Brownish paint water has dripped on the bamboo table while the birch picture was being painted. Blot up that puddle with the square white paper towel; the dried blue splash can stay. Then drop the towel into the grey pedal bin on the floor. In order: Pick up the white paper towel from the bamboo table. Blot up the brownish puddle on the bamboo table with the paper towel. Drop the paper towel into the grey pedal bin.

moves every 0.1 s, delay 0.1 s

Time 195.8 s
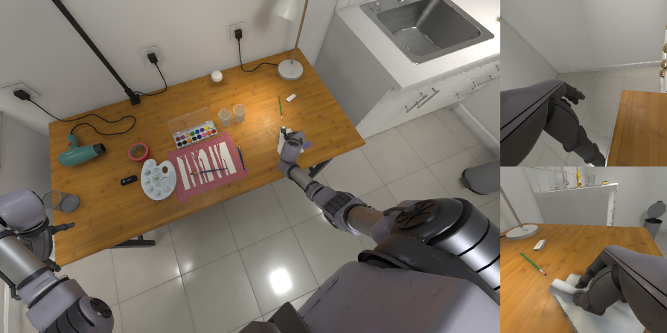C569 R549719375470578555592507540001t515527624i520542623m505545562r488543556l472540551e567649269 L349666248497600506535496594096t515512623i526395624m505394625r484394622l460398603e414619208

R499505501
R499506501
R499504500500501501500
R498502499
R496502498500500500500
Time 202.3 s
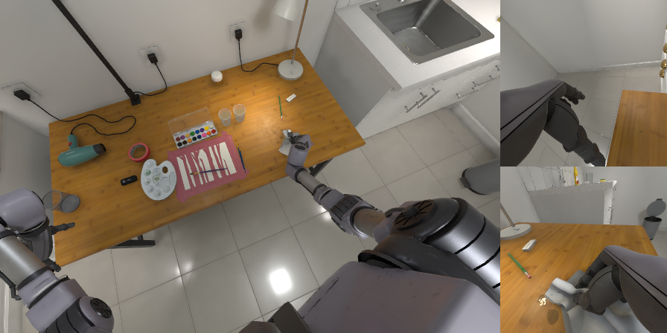C569 R556722372470577555592508540000t515528624i520542622m505545562r488543556l472540551e573649267 L349666249497600506535496594096t515512623i526395624m505394625r484394622l460398603e415619208

R508501522
R502501529
R489500526501500499500
R476500515
R467501504
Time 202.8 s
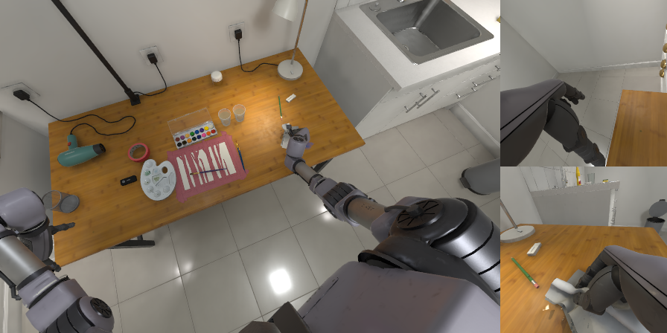C569 R554722383470577556592507540000t515528624i520542622m505545562r488543556l472540551e568647276 L349666249497600506535496594096t515512623i526395624m505394625r484394622l460398603e414619208

R467501492t501516496i499488493
R471501482t502518495i499486492
R480502475i499485491
R491502472
R505502472
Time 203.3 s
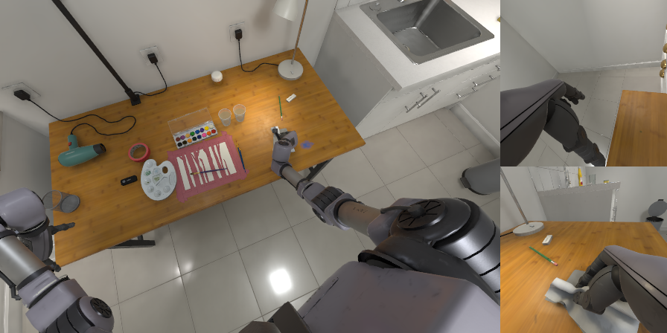C569 R540722376470577556592507540000t515529624i520543623m505545562r488543556l472540551e559648273 L349666249497600506535496594096t515512623i526395624m505394625r484394622l460398603e415619208

R518502473
R528502481
R534502492
R533502505t501518494
R529501516
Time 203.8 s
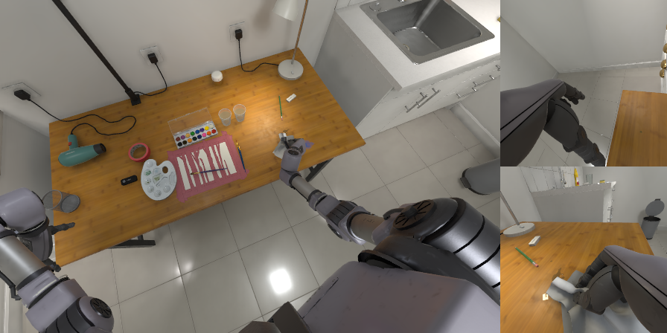C569 R551722367470577556592507540000t516529624i520543623m505545562r488543556l472540551e570650263 L349666249497600506535496594096t515512623i526395624m505394625r484394622l460398603e415619208

R520501524
R510501530
R497500528
R486500522
R478501512
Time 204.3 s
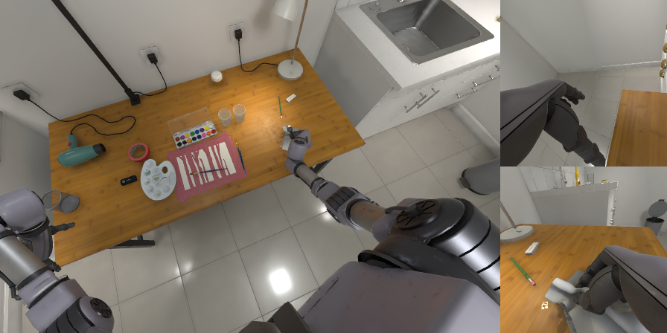C569 R555722380470577556592507540000t515529624i520543623m505545562r488543556l472540551e570647273 L349666249497600506535496594096t515512623i526395624m505394625r484394622l460398603e414619208

R473501503
R473501493
R475502485
R483502479
R492502475
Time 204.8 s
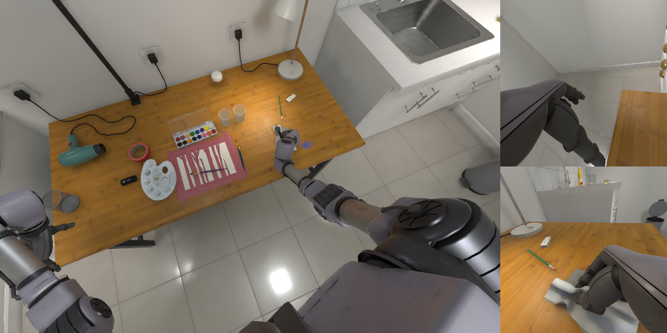C569 R542722378470577556592507540000t515529624i520543623m505545562r488543556l472540551e560647275 L349666249497600506535496594096t515512623i526395624m505394625r484394622l460398603e414619208

R505502475
R516502477
R524502485
R528502494
R527502505
